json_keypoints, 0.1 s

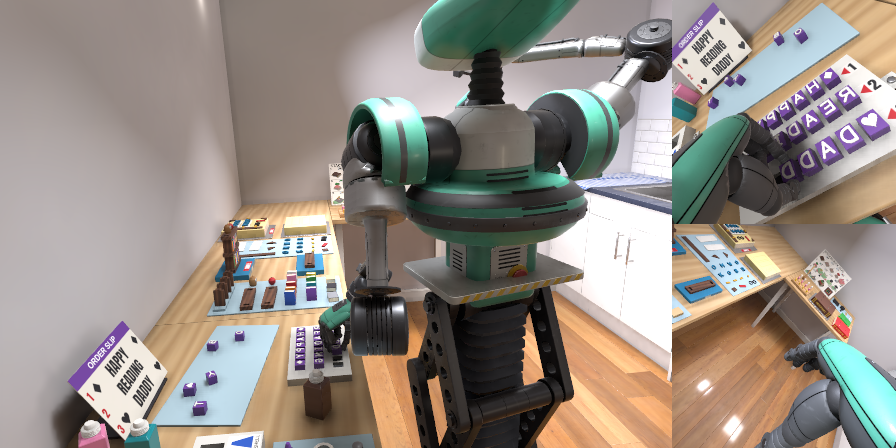R 413 -241 526, 0 0 -100, 100 0 0, 96, tips 15 -12 123, 21 106 124, 4 106 125, -13 107 122, -28 104 102. L 230 247 36, 0 0 -100, -22 -98 0, 10, tips 15 -29 124, 15 -63 125, 7 -45 63, -10 -43 56, -22 -41 51. Base. Camera -696 509 606, 93 -28 -25, -30 -95 -5
{"right": {"points": [413.5, -241.2, 645.9, 355.3, -241.2, 526.0, 471.3, -241.1, 525.8], "thumb": [14.9, -12.0, 123.1], "index": [21.1, 105.6, 124.2], "middle": [3.9, 106.3, 125.3], "ring": [-12.6, 106.7, 121.6], "little": [-28.2, 104.3, 102.2]}, "left": {"points": [231.0, 247.5, 155.5, 227.3, 232.7, 35.6, 233.7, 261.6, 35.5], "thumb": [15.2, -29.4, 124.0], "index": [15.1, -62.9, 125.5], "middle": [6.6, -45.2, 62.8], "ring": [-9.9, -43.0, 55.6], "little": [-21.7, -41.5, 50.8]}, "base": [0.0, 0.0, 0.000]}

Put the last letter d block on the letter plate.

{"right": {"points": [413.7, -240.9, 645.9, 355.5, -241.0, 526.0, 471.5, -240.9, 525.8]}, "left": {"points": [230.2, 247.1, 148.9, 227.4, 236.8, 28.9, 231.7, 256.3, 28.8], "thumb": [18.1, -51.3, 117.0], "index": [19.0, -41.7, 117.1], "middle": [6.5, -44.8, 63.0], "ring": [-10.3, -42.4, 55.7], "little": [-21.2, -41.5, 50.8]}, "base": [-0.1, 0.0, 0.000]}
